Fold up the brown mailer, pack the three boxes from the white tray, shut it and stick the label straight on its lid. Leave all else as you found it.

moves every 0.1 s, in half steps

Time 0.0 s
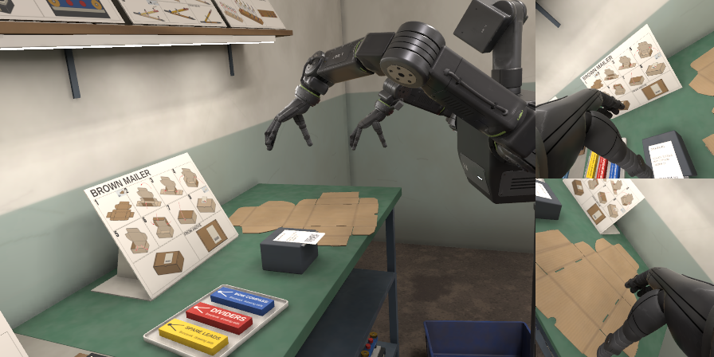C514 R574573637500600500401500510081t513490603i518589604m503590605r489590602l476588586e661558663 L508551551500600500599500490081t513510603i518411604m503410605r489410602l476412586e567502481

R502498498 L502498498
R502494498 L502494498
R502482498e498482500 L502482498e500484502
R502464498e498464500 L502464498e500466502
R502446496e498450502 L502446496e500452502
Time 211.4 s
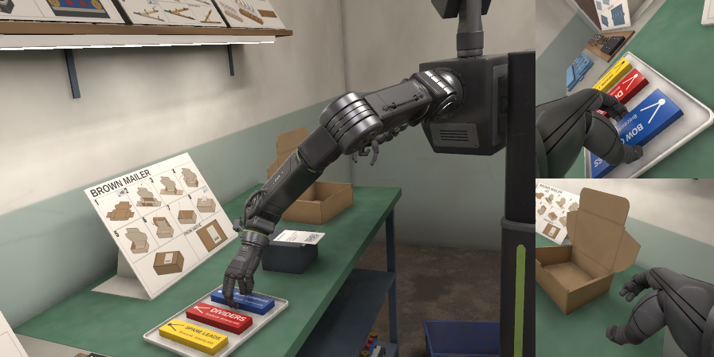C514 R578595681469588464406477527046t512510604i520568605m505569605r492534556l482533550e684539685 L473623492500600500558500581039t513487604i520435605m505435605r492467551l483467545e536531479

hold
hold
L502490500r500499498l500499499
L502480500
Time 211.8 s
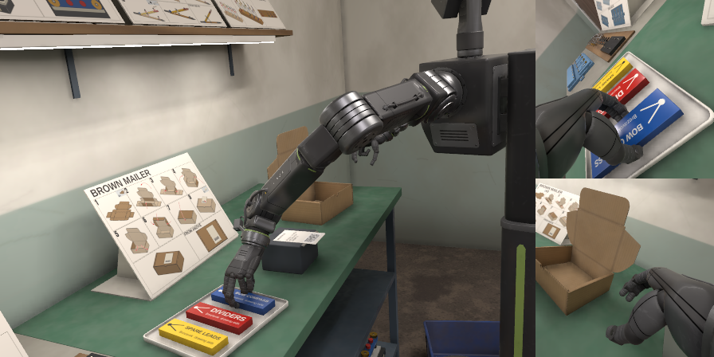C514 R578595681469588464406477527046t512510604i520568605m505569605r492534556l482533550e684539685 L473622492500600500558500581039t513487604i520435605m505435605r492467549l482466544e536530479

L502466500
L502456500
L504452506
L505450518500502500500r500499499l500500499
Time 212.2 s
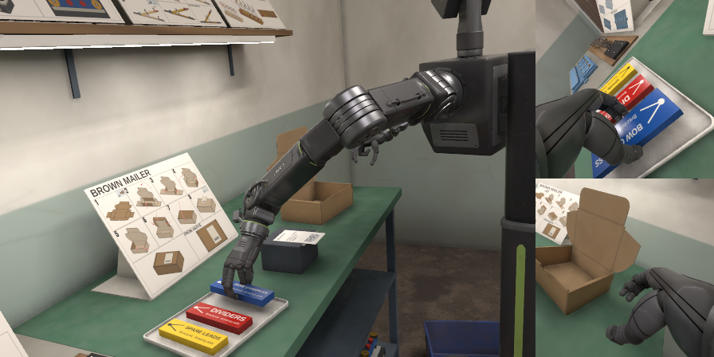C514 R578595681469588464406477527046t512510604i520568605m505569605r492534556l482533550e684539685 L473616492500600500558500581039t513487604i520435605m505435605r492466548l482465543e538527477

L506444544500506500500
L503436568500514500500
L497438596500524500500
L488446616500534500500r499499500
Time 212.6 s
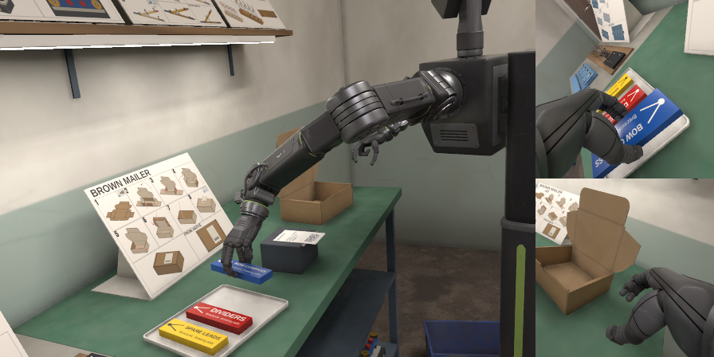C514 R578595681469588464406477527046t512510604i520568605m505569605r492534556l482533550e683539685 L473608500500600500562500579039t513487604i520435605m505435605r492465547l482465543e538526477

L484458631500542500500
L479466639500548500500
L479470641500550500500
L479470641500550500500
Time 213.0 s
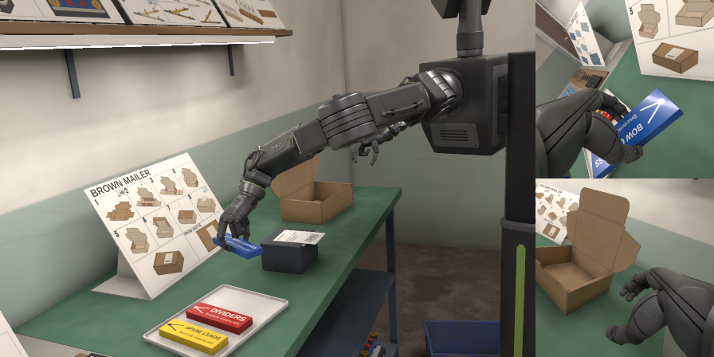C514 R577595681469588464406477527046t512510604i520568605m505569605r492534556l482533550e683539685 L470601524500600500581500559039t513487604i520435605m505435605r491464547l482465543e534531482

L483472639500552500500e460530550
L493474638502552502500
L512480631502552502500
L532490622502550502500
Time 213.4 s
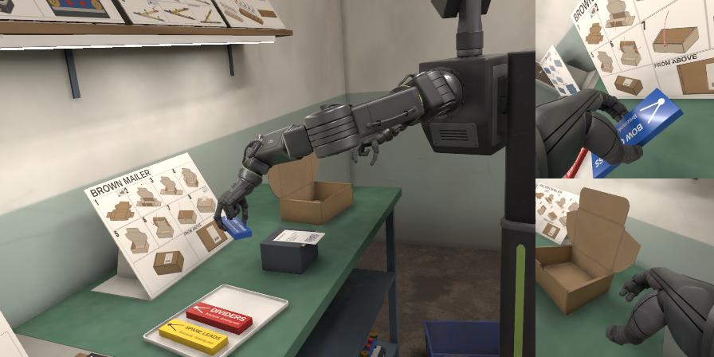C514 R577595681469588464406477527046t512510604i520568605m505569605r492534556l482533550e684539685 L468597546500600499594500533039t513487604i520435605m505435605r491464547l482465543e528535490

L553498615502550500500
L565502609500550500500
L571504606500550500500
L573504606500552500500
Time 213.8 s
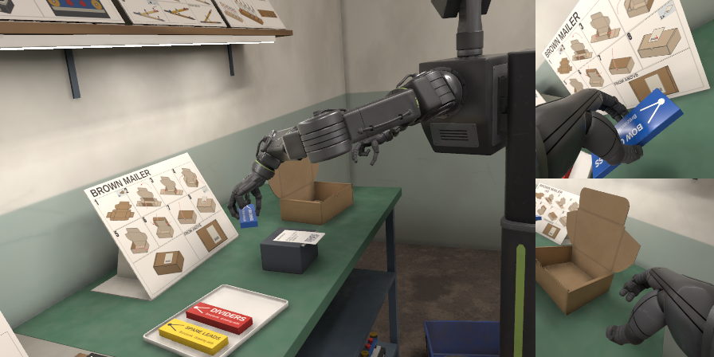C514 R578595681468588464406477527046t512510604i520568605m505569605r492534556l482533550e684539685 L475597563500600499600500509039t513487604i520435605m505435605r491464547l482465543e525539495

L575506604502552500500e482518539
L575506604502552500500e480516547
L575506606502550498500
L577506606500548498500
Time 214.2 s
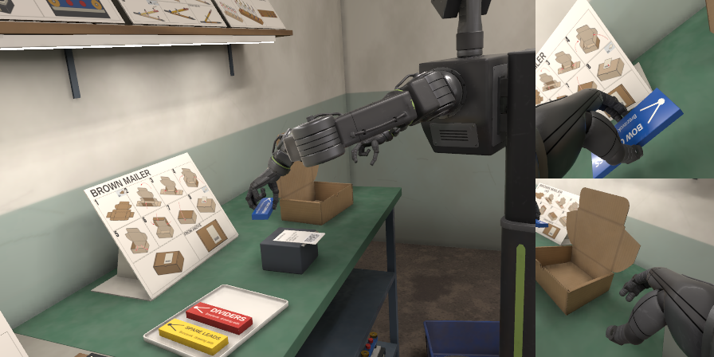C514 R578595681469588464406477527046t512510604i520568605m505569605r492534556l482533550e684539685 L489599582499600500597500477039t513487604i520435605m505435605r491464547l482465543e522542502

L577506610500542500500
L579504612500536500500
L581504616502528500500e481534597
L582504620502522498500e479516611
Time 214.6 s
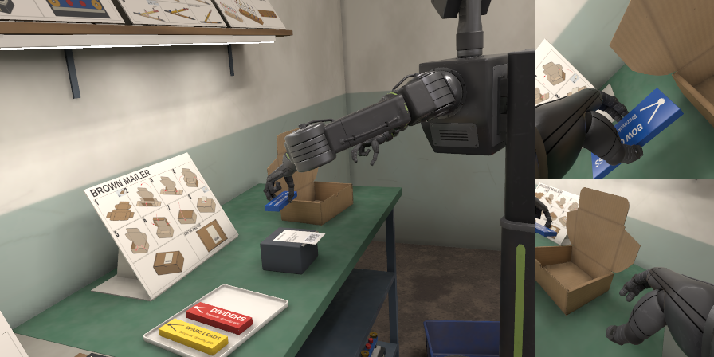C514 R578595681469588464406477527046t512510604i520568605m505569605r492534556l482533550e684539685 L501600600500600499590500456039t513487604i520435605m505435605r491464547l482465543e518547514

L584504622502518500500e478494623
L584504622500518500500e482476633
L584504620500518500500e489464640
L582504618500518500500e497450640
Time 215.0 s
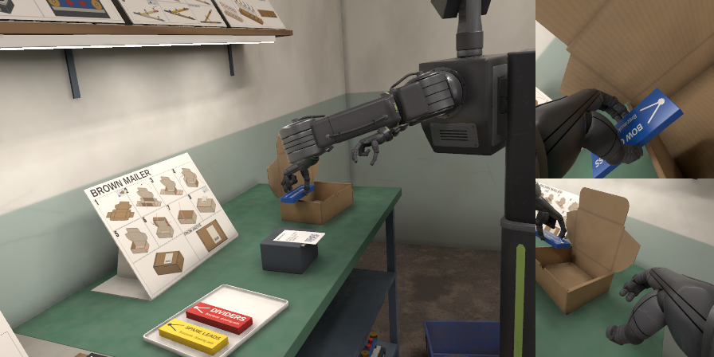C514 R578595681468588464406477527046t512510604i520568605m505569605r492534556l482533550e684539685 L513601618500600499586500448039t513487604i520435605m505435605r491464547l482465543e515545535

L579502614502516500500e509444643
L573502608502516500500e518444631
L558500587502512500500e523460607
L543500562500510500500e521480573
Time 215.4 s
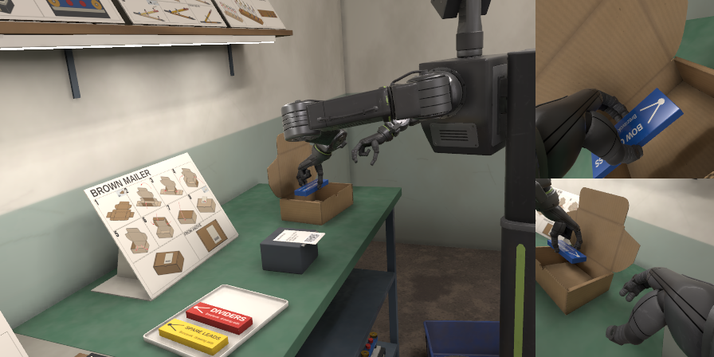C514 R578595681468588464406477527046t512510604i520568605m505569605r492534556l482533550e684539685 L526602637500600500580500441039t513487604i520435605m505435605r491464547l482465543e517537557

L526498535e514492543
L513498515
hold
L502498498502500500500
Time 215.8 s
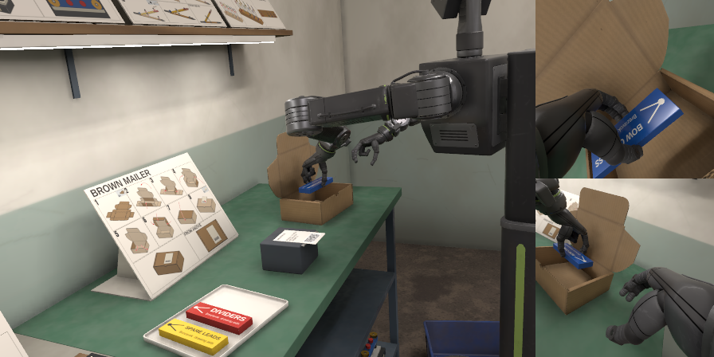C514 R578595681468588464406477527046t512510604i520568605m505569605r492534556l482533550e684539685 L530602644500600499579500438039t513487604i520435605m505435605r491464547l482465543e519536562

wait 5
L498500496
hold
hold
hold
